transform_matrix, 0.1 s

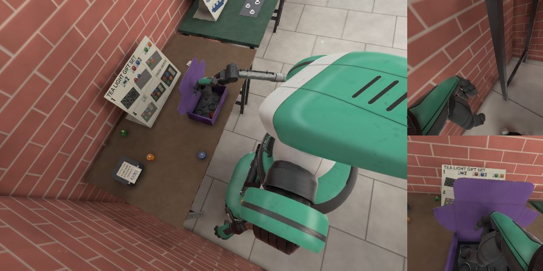R 477 -208 972, 22 49 -84, 95 -30 7, 29, tips 15 16 124, 15 78 125, 7 43 75, -10 40 67, -22 39 59. L 165 334 538, 21 -14 -97, -51 -86 1, 46, tips 15 -16 125, 21 -77 125, 4 -77 125, -12 -78 122, -27 -79 109. Base. Camera 133 234 1784, 27 -29 -92, -90 -40 -14
right matrix: 0.223 0.950 0.219 0.477 0.815 -0.305 0.494 -0.208 0.536 0.069 -0.842 0.972; gripper: 0.029; thumb: 0.015 0.016 0.124; index: 0.015 0.078 0.125; middle: 0.007 0.043 0.075; ring: -0.010 0.040 0.067; little: -0.022 0.039 0.059
left matrix: 0.836 -0.507 0.211 0.165 -0.488 -0.862 -0.139 0.334 0.252 0.014 -0.968 0.538; gripper: 0.046; thumb: 0.015 -0.016 0.125; index: 0.021 -0.077 0.125; middle: 0.004 -0.077 0.125; ring: -0.012 -0.078 0.122; little: -0.027 -0.079 0.109
base: 0.000 0.000 0.000

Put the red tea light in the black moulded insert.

right matrix: 0.074 0.983 0.169 0.472 0.853 -0.150 0.499 -0.207 0.516 0.108 -0.850 0.968; gripper: 0.030; little: -0.021 0.039 0.059
left matrix: 0.836 -0.507 0.210 0.165 -0.488 -0.862 -0.139 0.334 0.252 0.014 -0.968 0.538; index: 0.021 -0.078 0.125
